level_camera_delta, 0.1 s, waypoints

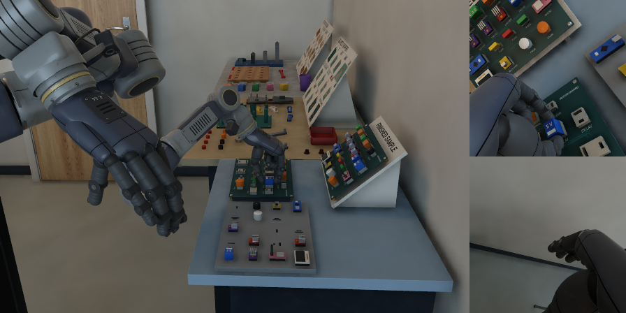R -124 257 485, 0 100 0, 90 0 -45, 96, tips 15 -12 123, 21 106 124, 4 106 125, -13 107 122, -28 104 102. L 78 522 1118, 1 100 1, -100 1 7, 11, tips 16 -28 123, 16 -63 125, 7 -45 63, -10 -43 56, -22 -42 51. Base. Camera 1355, -1 38 93, 100 3 0

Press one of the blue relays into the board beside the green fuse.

R500500500 L500496500500500500503t500501500i500497500m500500500r501501500l501501501 B500500500
